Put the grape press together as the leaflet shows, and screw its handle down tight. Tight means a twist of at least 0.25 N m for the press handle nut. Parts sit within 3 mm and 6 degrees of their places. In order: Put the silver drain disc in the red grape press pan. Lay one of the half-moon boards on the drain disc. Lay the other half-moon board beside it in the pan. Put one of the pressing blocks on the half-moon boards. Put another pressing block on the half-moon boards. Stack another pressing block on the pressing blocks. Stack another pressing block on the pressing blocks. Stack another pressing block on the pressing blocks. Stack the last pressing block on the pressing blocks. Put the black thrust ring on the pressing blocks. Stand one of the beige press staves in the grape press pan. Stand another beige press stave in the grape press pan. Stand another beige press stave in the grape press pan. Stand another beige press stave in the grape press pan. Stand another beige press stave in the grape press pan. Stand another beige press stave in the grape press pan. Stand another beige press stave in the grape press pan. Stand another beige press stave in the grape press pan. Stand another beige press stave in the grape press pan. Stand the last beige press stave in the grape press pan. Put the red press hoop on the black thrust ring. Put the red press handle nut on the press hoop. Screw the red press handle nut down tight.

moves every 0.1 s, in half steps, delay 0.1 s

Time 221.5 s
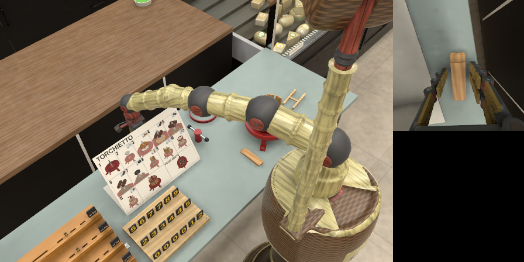C550 R415850527500600500444500583043e498733479

hold
hold
hold
hold
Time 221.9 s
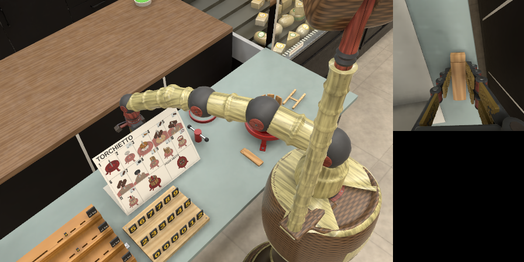C550 R415850527500600500444500583031e498734479

R506470498
R508440503500500502500
R517408521495500508500
R534400536489500513500
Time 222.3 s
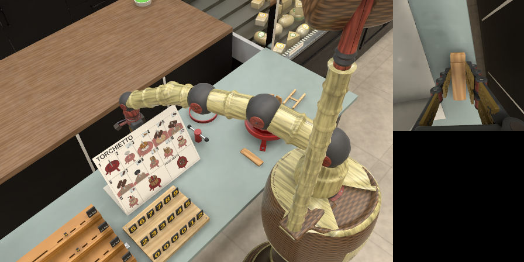C550 R415845527499600500444499583031e498727479

R555402552483502521500
R576414555480504525500
R593428550482508525500
R603436543484510523500
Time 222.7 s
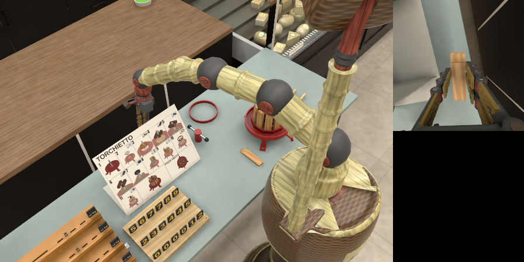C550 R426826537485598491445500584031e510705487

R610446532484512523500
R615450524485514521500
R617456520487516519500
R619456516489516519500
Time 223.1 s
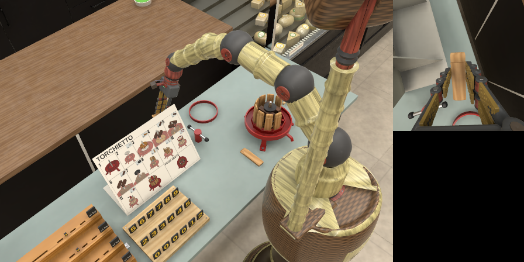C550 R448814544466593483453499588031e529686494

R622460510489516519500
R622460508491516519500
R622462506491516519500
R620462504493516520500
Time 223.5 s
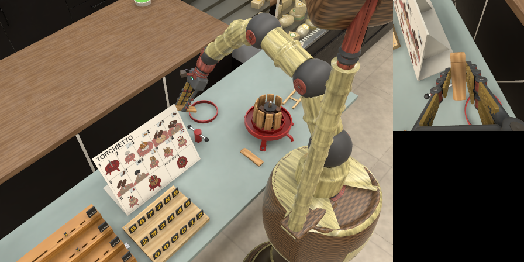C550 R474806547450585482465499594031e549674494

R620462502493516520500
R620462500493516520500
R620464498493514522500
R621464496495514522500
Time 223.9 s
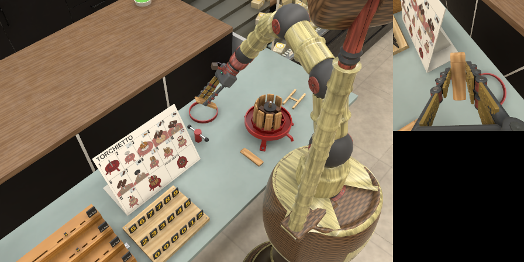C550 R499798548436575486477499597031e568666493

R621464494495516522500
R621464494495516522500
R621466494496516524500
R621468492496516524500
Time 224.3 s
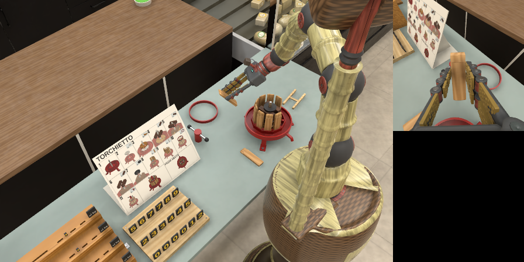C550 R525790547423563492490499599031e586662490

R621468492496516526500
R619470492498516528500
R621472490500516528500
R621478488500518530500
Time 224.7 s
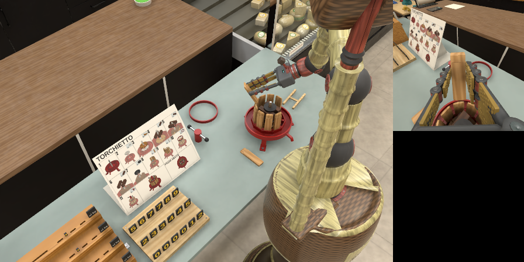C550 R551784546411546503503499600031e604663488

R623484486502520532500
R621496486504520534500
R615520484506522536500
R602548481508526537500
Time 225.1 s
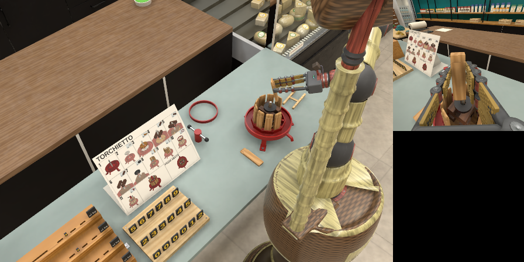C550 R578781544405525518518499598031e624670488

R568582477508528529500
R534606474507526519500
R506610474503522510500
R492598477500518506500
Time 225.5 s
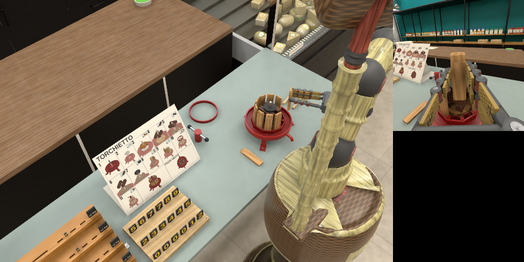C550 R594796540407503537537499593031e641694491

R487574483500512502500
R491548487500506500500
R497522492
Re487506483
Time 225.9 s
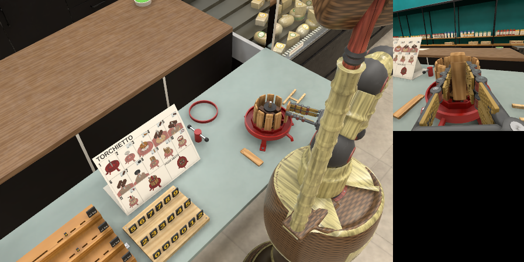C550 R592813537411499546546500589031e645710493

Re485500483
hold
hold
R500498498500502500500
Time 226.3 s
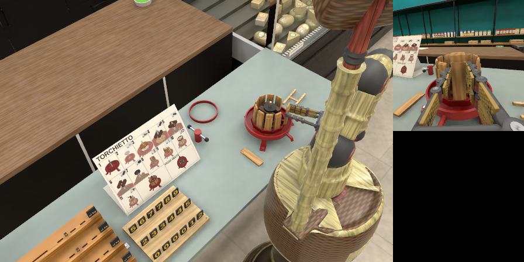C550 R592814536411500546546500589031e644711492

hold
R496496498
R488496501
R484500503
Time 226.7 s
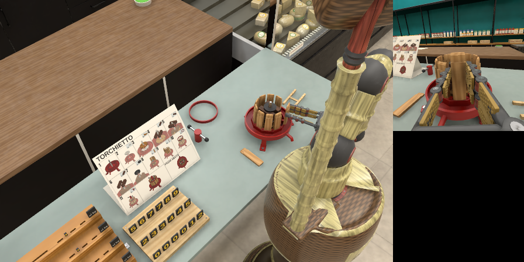C550 R592814536412500547547500588031e644711492

R482500503
R486502501
R494504500
R500508498
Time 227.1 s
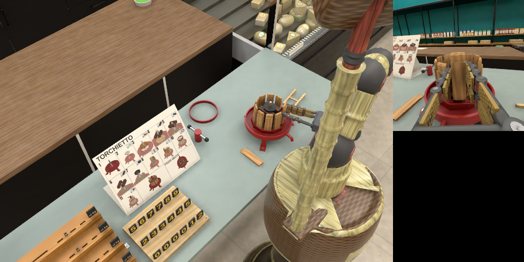C550 R588815538412500547547500588031e641711493

R500514496
R500512496
R500504498
hold
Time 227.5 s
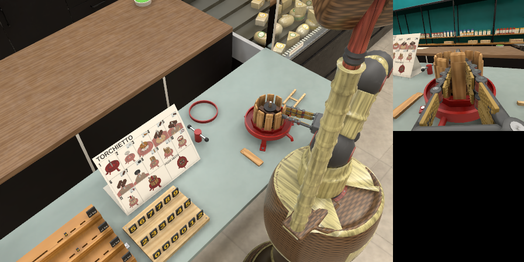C550 R588818537411500547547500589031e642715494

hold
R500510498
R500520498500502500510
R500516500500502500504
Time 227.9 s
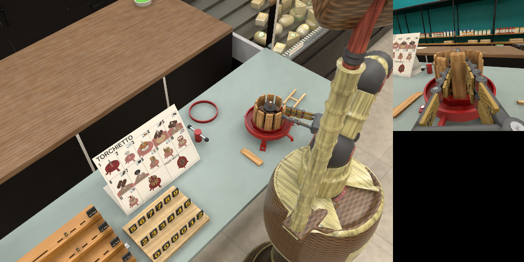C550 R588819537411500547547500589031e642715494

hold
R502498500
hold
hold
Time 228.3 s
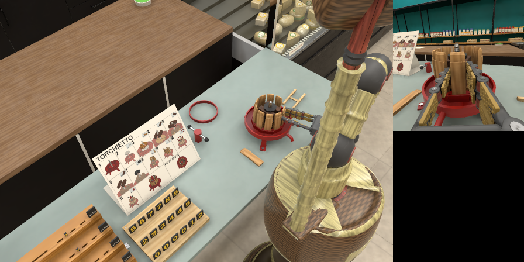C550 R588822538412500547547501588035e642718495

hold
hold
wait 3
R498496496
R496496494
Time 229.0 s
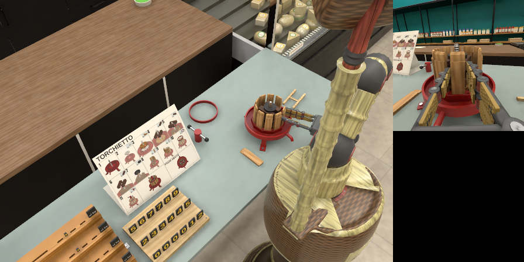C550 R588822538412500547547500588035e642718495

hold
hold
hold
hold
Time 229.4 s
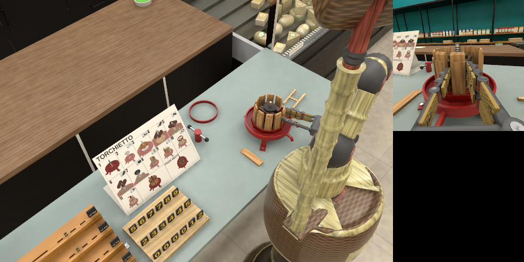C550 R588822537412500547547500588035e642718494

R523496486
R542492473500500496517
R532474466491500481500
R506452466480500465500
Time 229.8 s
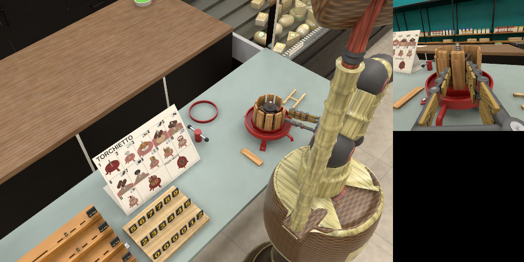C550 R593821534412503548548500588035e646717492

R486440465475500452500
R472438464474498446500
R464438464470498444500
R456442463468496440500
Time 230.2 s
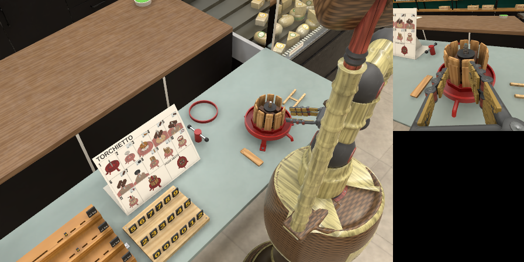C550 R589808526422546542548500588052e630674478

R446450462468494440500
R438460462470492442500
R434480465475490448500
R432498469479490454500
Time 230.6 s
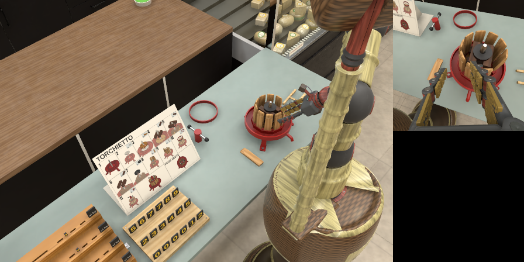C550 R579801520445579527545500589052e609652466

R432512469481492459500
R428532471483498461500
R422556473484504465500
R422578475484512469500
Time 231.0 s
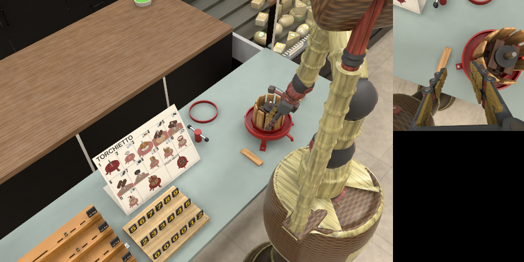C550 R564806514472595513542500591052e590643466

R425594477484522473500
R437594482487526479500
R453578485491524485500
R467562488493520489500
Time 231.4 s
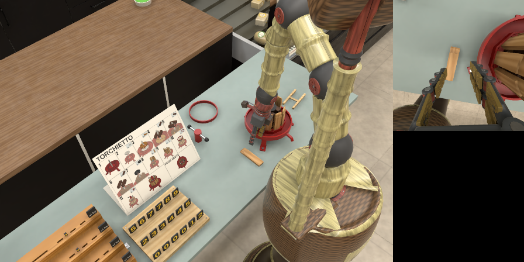C550 R549826511493600505555500583052e565653486

R475552488493518491500
R478544493494516494500
R486530497496510498500
R494512498498504500500
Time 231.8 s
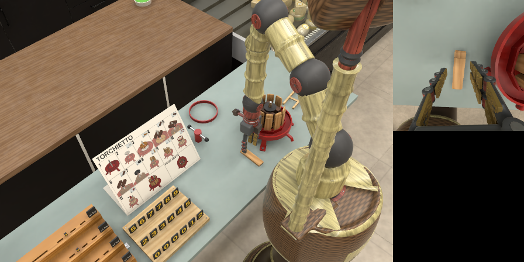C550 R543837509500600500565499576052e550663497

hold
hold
hold
hold
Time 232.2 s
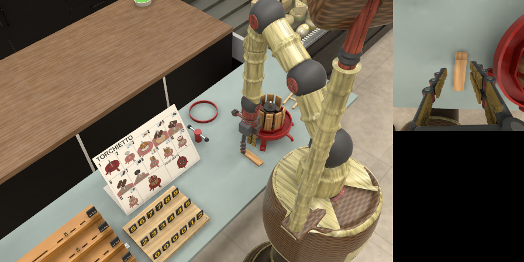C550 R542838509500600500566500575052e548664499

hold
R506502498
R506502496
hold
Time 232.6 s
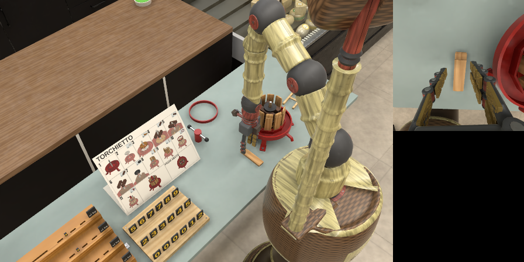C550 R543838509500600500566500575052e549665499

hold
hold
R508518495502510500500
R515534493502518500500
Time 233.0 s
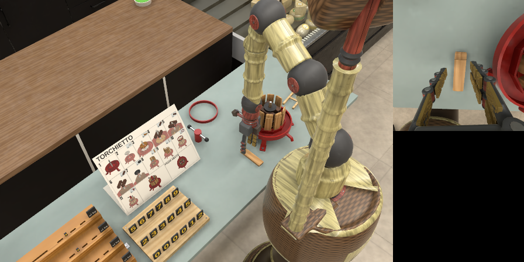C550 R543840509500600500568500574052e549666499

R515540491500516500500
R508536495500510502469
R504532498
R504524498502502500500
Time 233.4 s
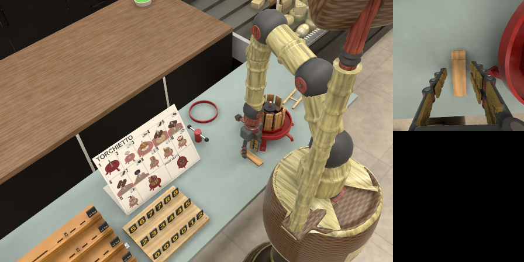C550 R545848508500600500574500568052e551675498

R502512498
hold
hold
hold
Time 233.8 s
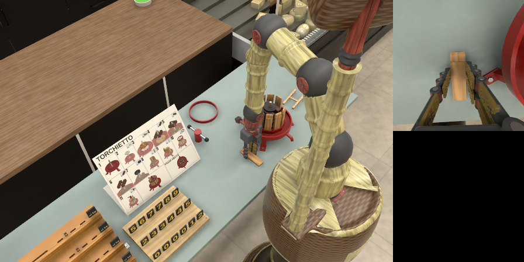C550 R545850508500600501574500567032e551677497

hold
hold
hold
R502496498
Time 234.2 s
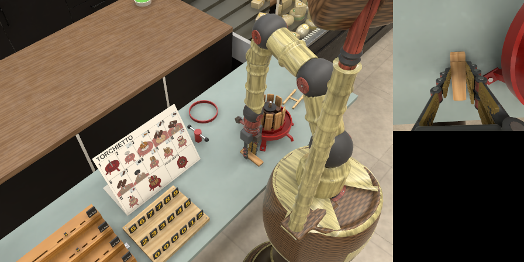C550 R545850508500600501574500567031e551677497

hold
R502496498
hold
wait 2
R502470498
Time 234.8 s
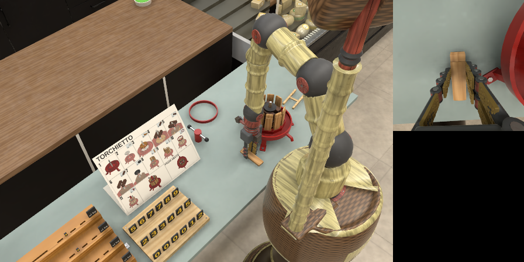C550 R545850508500600501574500567031e551677497

R506438498500498502500
R516406503504488504500
R530392504507478509500
R540394509511472513500
